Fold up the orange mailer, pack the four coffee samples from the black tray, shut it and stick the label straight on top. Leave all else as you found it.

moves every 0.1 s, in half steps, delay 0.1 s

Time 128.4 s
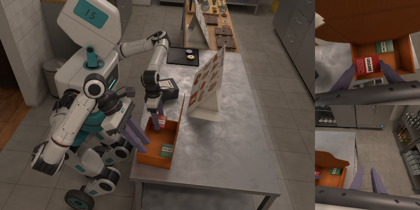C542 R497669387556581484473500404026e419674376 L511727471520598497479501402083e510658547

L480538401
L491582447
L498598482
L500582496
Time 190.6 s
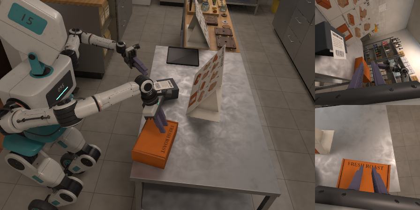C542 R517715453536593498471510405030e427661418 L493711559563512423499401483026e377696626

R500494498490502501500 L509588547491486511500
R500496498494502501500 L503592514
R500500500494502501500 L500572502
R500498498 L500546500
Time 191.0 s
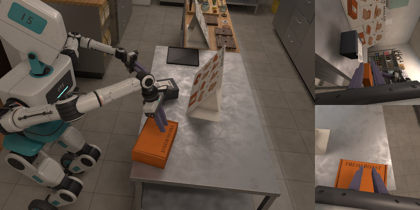C542 R517714452535593491469502405030e428660423 L495728570570512430509401492026e375702625

R500498500498500502500 L500524500
hold
hold
hold
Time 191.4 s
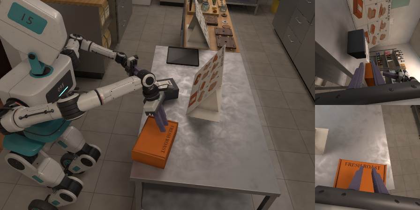C542 R517714452534593489469500405030e428660425 L495734570570512430509401492026e376704624

hold
hold
hold
L500498500
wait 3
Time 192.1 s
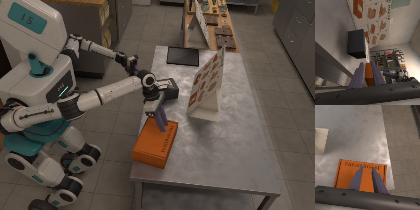C542 R517714452534593489469500405030e428660425 L495734570570512430509401491026e376704624

L511502489
L523504476500502500500
L532506463500504500500
L538506458
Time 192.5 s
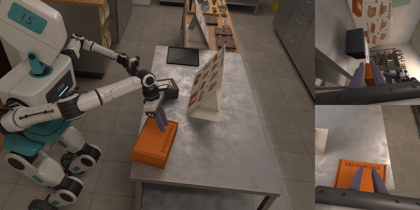C542 R517714452534593489469500405030e428660425 L499735567569512429509401491026e380704625

L532504463500502500500
L523504474
L511504487
hold
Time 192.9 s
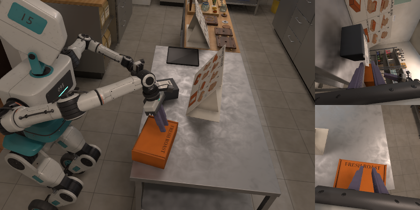C542 R517714452534593489469500405030e428660425 L505736560568512428508401491026e389704625

L500500500
hold
L500500500502500500474
hold
hold
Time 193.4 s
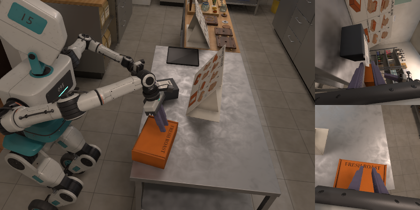C542 R517714452534593489469500405030e428660425 L505736560568512428509401491026e390704625

hold
hold
hold
L500498500
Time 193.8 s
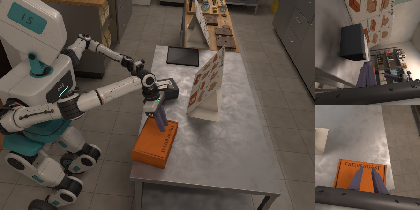C542 R517714452534593489469500405030e428660425 L505736559568512428508401491000e390704625

L500484500500500500500
L500466500
L498442496
L499424486502504500500e498476504
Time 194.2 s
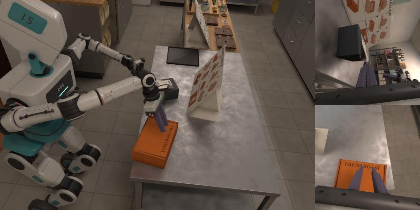C542 R517714452534593489469500405030e428660425 L505732559568512428508401491000e389703626

L497436451500510500500
L494460417500514500500
L492480401500516500500
L490494397500518500500
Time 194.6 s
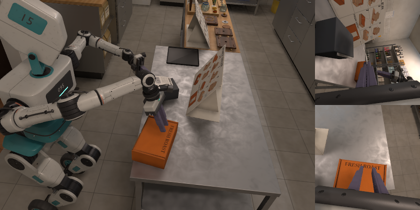C542 R517714452534593489469500405030e428660425 L504719549563513424508401490000e392698626

L491500395498520500500
L491500393498520500500
L491500395500518500500
L491500395502518500500
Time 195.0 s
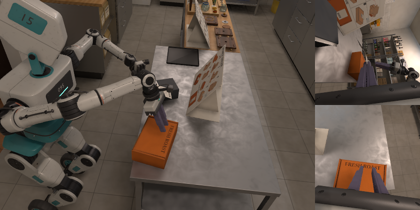C542 R517714452534593489469500405030e428660425 L502718525551512415507401490000e407694624

L491500395500518500500
L491502395500518500500
L488502396500520500500
L488500396500518500500
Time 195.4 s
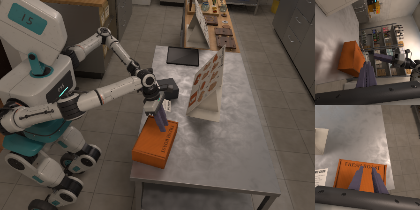C542 R517714452534593489469500405030e428660425 L500718501539513409505401489000e426688617

L491500395500518500500
L490500397500518500500
L490500402500518498500
L491504411500516498500
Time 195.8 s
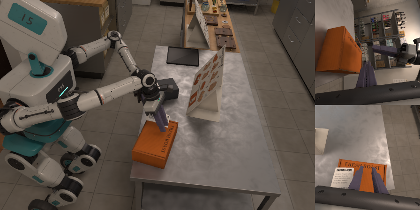C542 R517714452534593489469500405030e428660425 L498718478525512404503401488000e443688604

L495516433500512500500
L496530459500506500500
L498540482
L501544494500500500500
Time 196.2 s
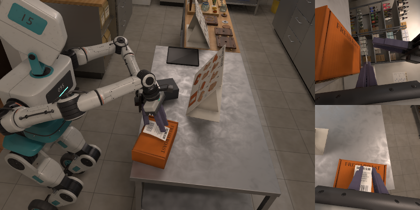C542 R517714452534593489469500405030e428660425 L496722462515512402502401488000e453690592

L500540498
L500532500
L500518502
hold
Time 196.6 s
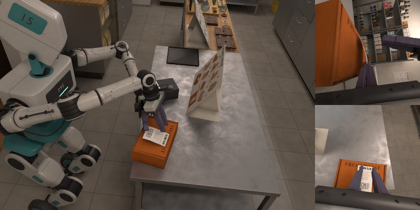C542 R517714452534593489469500405030e428660425 L496730461515512402502401488000e454697591

hold
hold
R502514498
R506530499500498498500
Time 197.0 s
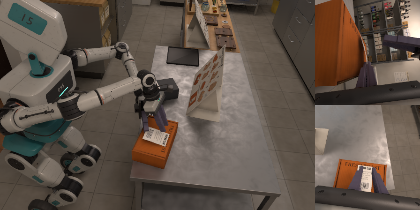C542 R517714452534593489469500405030e428660425 L496731462515512402502401488000e454697591

R510548497
R513560495498498498500
R512560497
R510552499
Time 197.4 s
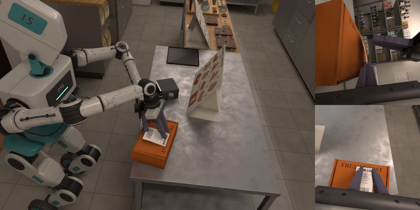C542 R519725451536593488470500405030e429664423 L496731462515512402502401488000e454697591

R506546501
R502540500
R500532500
R500526500
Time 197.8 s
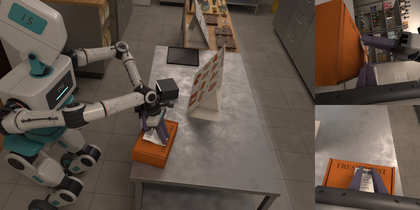C542 R520734451536593489470500405030e431669422 L497731462516513402502401487000e454697591

R500524498500500500500
L496500498
hold
hold
